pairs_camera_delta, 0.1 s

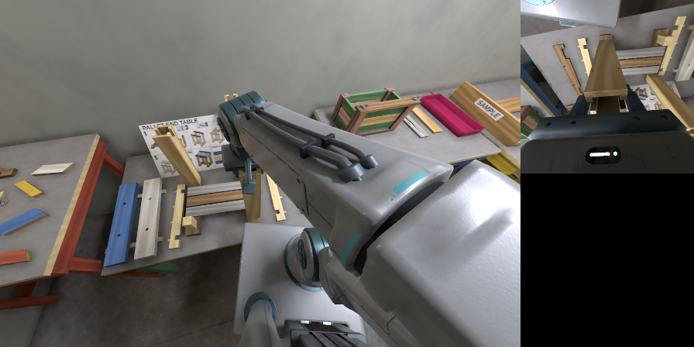R -30 -7 483, -3 35 94, -99 13 -8, 57. Base. Camera 819, 0 -53 -85

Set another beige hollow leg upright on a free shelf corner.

position x=+0 y=+8 z=+13 rotation rx=+0.0 ry=+0.2 rz=-0.1 grip=-10 | base forward=+0 left=+0 turn_left=+0.0
